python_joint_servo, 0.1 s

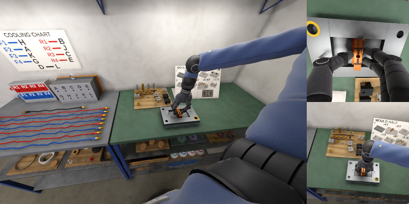R joints -30 113 21 132 -66 8 74, 519 -457 62, 2 6 -100, 34 94 6, 23, tips 0 -23 176, 15 22 178, -15 22 178. Torso joints 665. Base. Head -27 40. Camera 130 -47 610, 68 -34 -65, -45 -89 0
arm.servo_j([-0.529, 1.964, 0.371, 2.304, -1.147, 0.137, 1.283])
arm.gripper.move(0.023)
arm.move_thumb(0.000, -0.023, 0.176)
arm.move_index(0.015, 0.022, 0.178)
arm.move_middle(-0.015, 0.022, 0.178)
torso.move(0.665)
base.move(0.000, 0.000, 0.000)
head.move(-0.469, 0.698)

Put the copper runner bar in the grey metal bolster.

arm.servo_j([-0.527, 1.962, 0.370, 2.305, -1.148, 0.135, 1.283])
arm.gripper.move(0.028)
arm.move_thumb(0.000, -0.026, 0.176)
arm.move_index(0.015, 0.025, 0.178)
arm.move_middle(-0.015, 0.025, 0.178)
